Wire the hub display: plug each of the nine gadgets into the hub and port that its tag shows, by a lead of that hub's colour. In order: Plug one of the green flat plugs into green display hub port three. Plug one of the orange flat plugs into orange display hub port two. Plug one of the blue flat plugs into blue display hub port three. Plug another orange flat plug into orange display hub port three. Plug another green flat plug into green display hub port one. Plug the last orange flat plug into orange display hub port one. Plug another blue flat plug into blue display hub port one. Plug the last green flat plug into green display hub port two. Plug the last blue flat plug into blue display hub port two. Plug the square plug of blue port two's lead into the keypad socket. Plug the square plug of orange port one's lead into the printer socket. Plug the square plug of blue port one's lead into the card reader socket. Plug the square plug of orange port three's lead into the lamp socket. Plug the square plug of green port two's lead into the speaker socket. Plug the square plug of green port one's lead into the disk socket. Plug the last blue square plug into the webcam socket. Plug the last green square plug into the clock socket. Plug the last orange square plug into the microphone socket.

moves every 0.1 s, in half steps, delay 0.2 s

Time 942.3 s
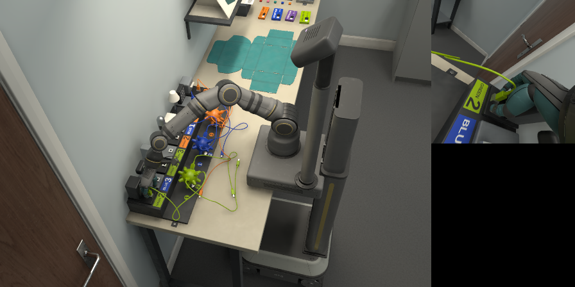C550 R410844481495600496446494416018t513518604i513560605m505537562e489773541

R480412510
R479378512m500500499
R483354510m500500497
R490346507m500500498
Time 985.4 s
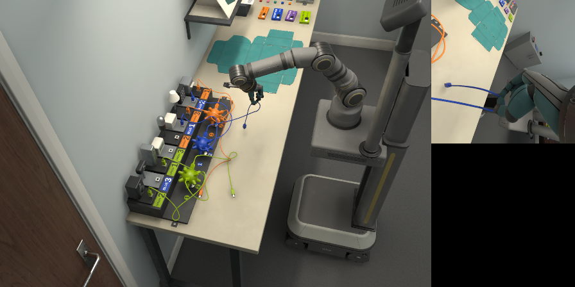C550 R520815565512596474564512576000t515529590i516541592m505538553e577755563

hold
hold
hold
hold
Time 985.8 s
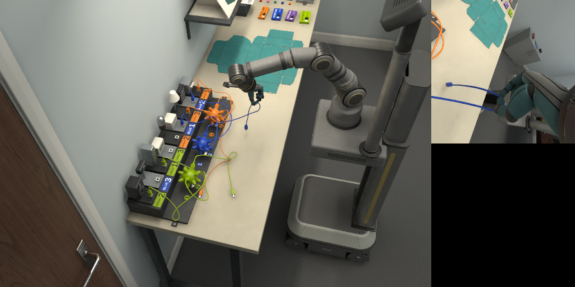C550 R520814565512595472565513574000t515529590i516541592m505538553e576756563

hold
hold
hold
hold
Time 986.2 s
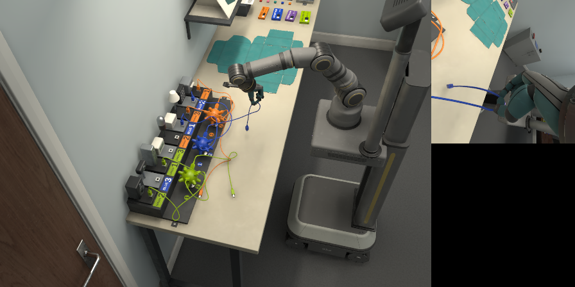C550 R520814565512595472565513574000t515529590i516541592m505538553e576756563

hold
hold
hold
hold
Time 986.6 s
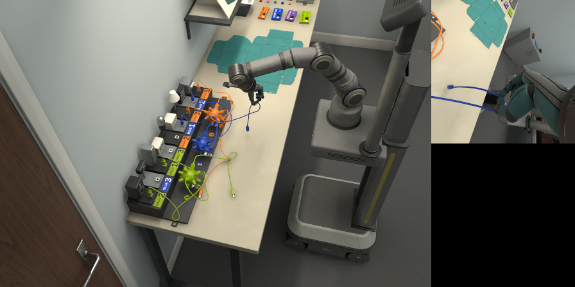C550 R520814565512595472565513574000t515529590i516541592m505538553e576756563

hold
hold
hold
R507512493499502506500
R511526482500506510500
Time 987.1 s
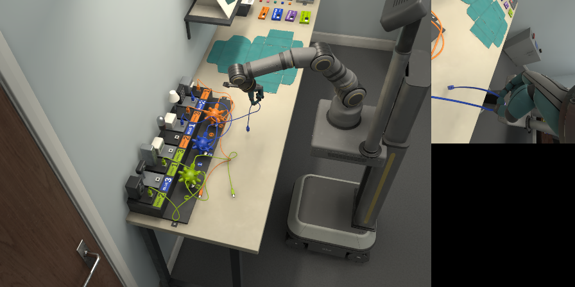C550 R520814565512595472565513574000t515529590i516541592m505538553e576756563

R514546465500508517500
R512562449502508520500
R507570438504506522500
R501574430506504522500
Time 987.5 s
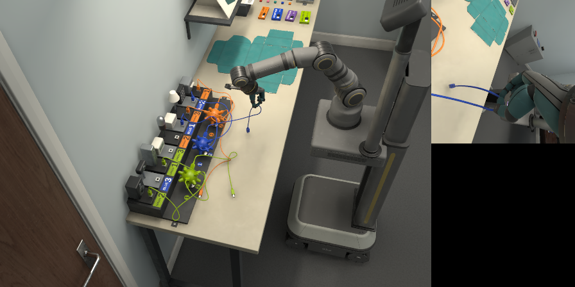C550 R521818562508596472566516573000t515529590i516541592m505538553e578754562

R495574429508502521500
R491574427510500520500
R487574428510500517500
R483574429509500516500
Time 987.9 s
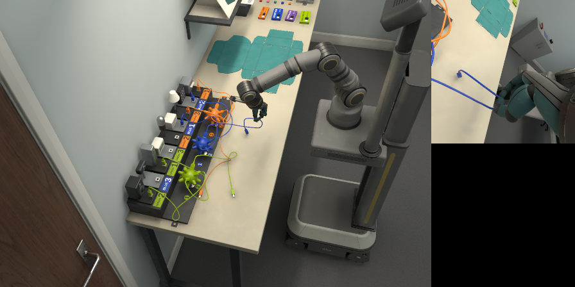C550 R521829552496597475566522572000t515529590i516541592m505538553e580754559

R479574431509498516500
R476574433508496514500
R473574433507496512500
R470576435505494511500
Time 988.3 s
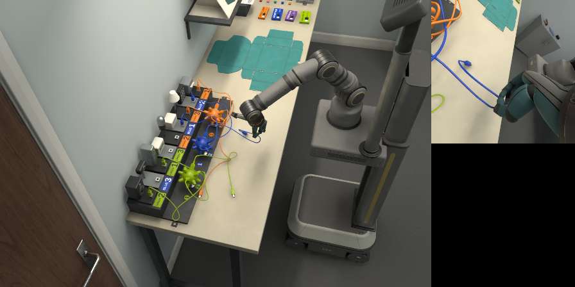C550 R518841541487597480564523573000t515529590i516541592m505538553e577758553

R467576438506494508500
R466578440505494506500
R469580444505494506500
R471580447
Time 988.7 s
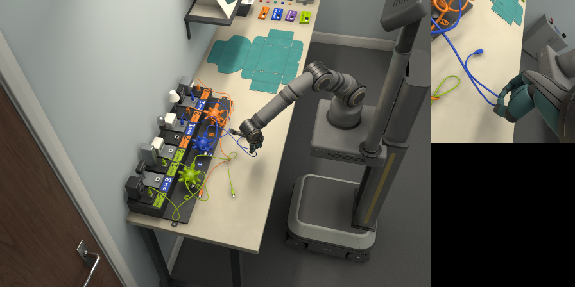C550 R513853530482597484560524576000t515529590i516541592m505538553e571766546

R477568458501496504500
R482552469501496504500
R490530483t500501499i500501498m500500502
Rt499493501i498513500m500499503
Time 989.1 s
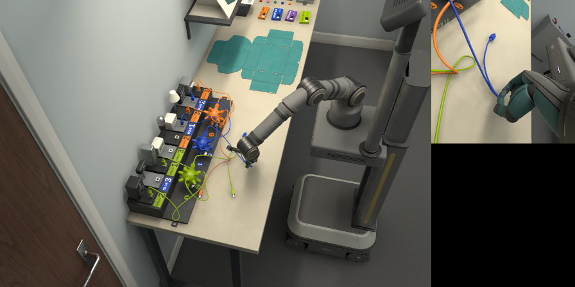C550 R508865521480597486558523578000t515530590i516541592m505538553e566778539

R499504498t499487502i497520500m500499507
Rt499487501i498518501m500499505
Ri499513500m500500505
Ri499508500m500500504
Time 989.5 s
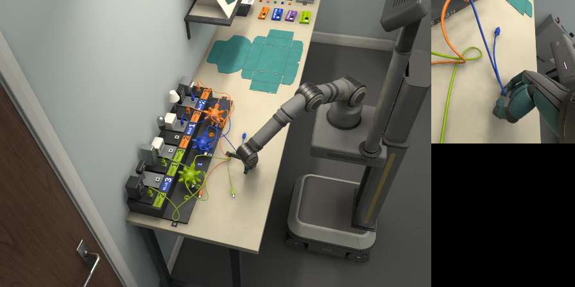C550 R507869519479597486556524579008t514524591i515552591m505537556e565781537

Ri499506500
hold
R501494502
R504486502i499501500
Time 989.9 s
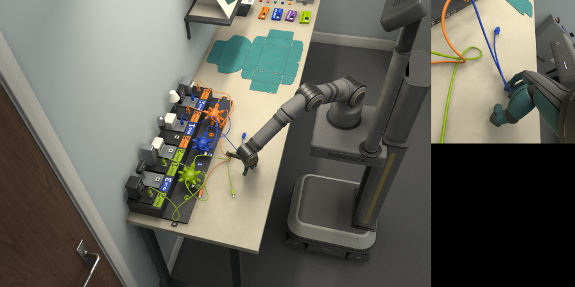C550 R507869519479597486556524579022t513516591i514564591m505536562e565781537

R508466501
R514446502i500499501
R520426503i500497501
R521418502i500497500
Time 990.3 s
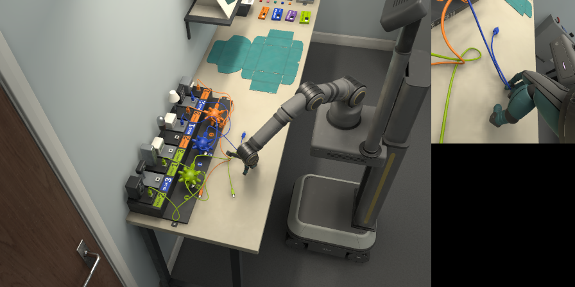C550 R507867519479597486556524579023t513516591i513566591m505536562e565780538

R517436503
hold
Ri500499500
hold
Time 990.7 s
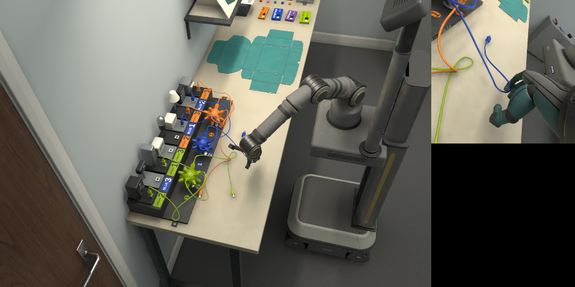C550 R510856519478597485556525579022t513516591i513563592m505536562e570772539

R501498502
hold
hold
hold
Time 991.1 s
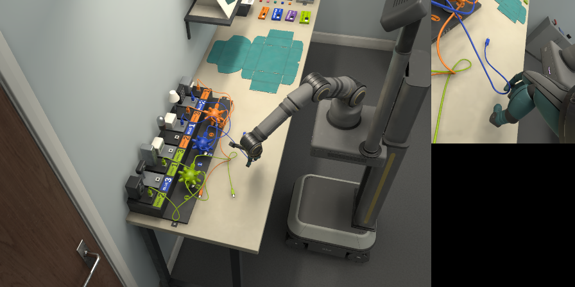C550 R511854519479597486556524579021t513516591i514563592m505536562e570771540

hold
hold
hold
hold
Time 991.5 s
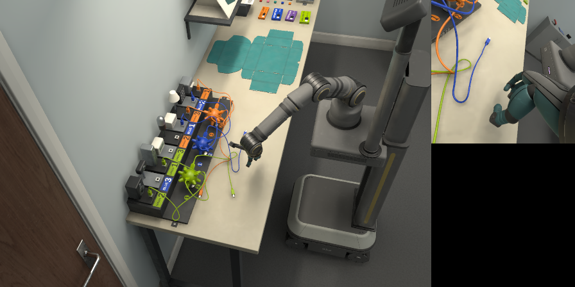C550 R511854519479597486556524579021t513516591i514563592m505536562e570771540

hold
hold
hold
hold
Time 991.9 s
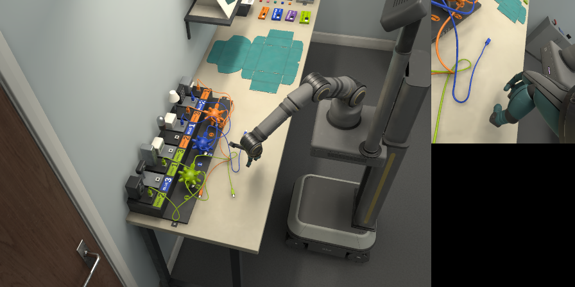C550 R511854519479597486556524579021t513516591i514563592m505536562e570771540

hold
hold
hold
hold
